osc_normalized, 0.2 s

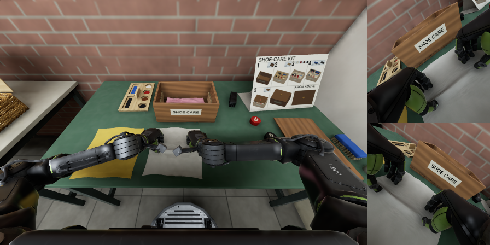R 395 -29 17, 11 15 -98, 98 12 13, 19, tips 15 31 124, 21 64 125, 4 66 125, -13 62 122, -28 64 110. L 403 115 18, 8 -14 -99, -98 16 -11, 34, tips 15 -16 124, 21 -63 125, 4 -66 125, -13 -62 122, -28 -64 109. Base. Head 0 49. Camera 98 1 526, 66 0 -75, 0 -100 0

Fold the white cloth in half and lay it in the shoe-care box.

[0.000, 0.000, 0.000, 0.000, 0.000, 0.000, 0.62, -0.005, -0.047, 0.007, 0.000, 0.018, 0.006, 0.003, 0.003, 0.006, 0.000, 0.026, 0.000, 0.000, 0.032, 0.000, 0.000, 0.000, 0.000, 0.000, 0.000, 0.000, 0.55, 0.000, -0.001, -0.001, 0.000, 0.011, -0.001, 0.000, 0.008, 0.000, 0.000, 0.000, 0.000, -0.001, 0.014, 0.000, 0.000, 0.000, 0.000, 0.000, 0.000]
